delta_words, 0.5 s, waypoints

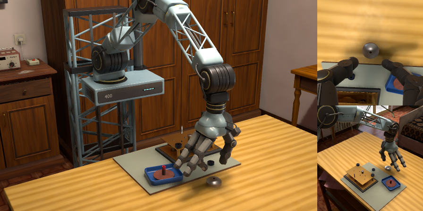R 170 618 1128, 0 100 1, -86 1 -51, 51, tips 0 -38 176, 30 124 157, 0 36 178, -30 119 162. Camera 699, 0 35 94, 100 1 0

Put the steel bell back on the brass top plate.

R right 2 down 30 near 4 tipaway 0 open 7t500496500i500500500m500503500r500506494
